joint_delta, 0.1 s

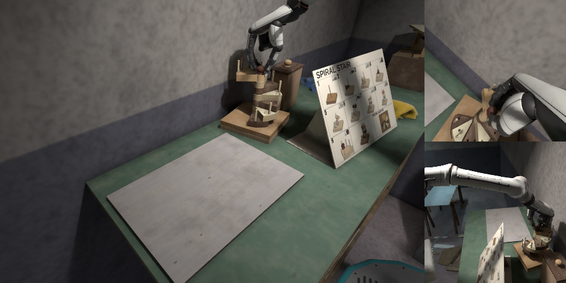R joints 19 27 79 -3 45 -25, 764 -191 1085, -1 1 -100, 98 -17 -1, 18, tips 21 48 175, 34 88 178, 9 87 178, -14 59 81, -31 59 73. Torso joints 530. Base. Camera 525 635 1349, 38 -73 -56, -89 -46 -1

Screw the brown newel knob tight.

R466490517332490763485t502517495i498489497m500489496r500502499l501500500 B500500500
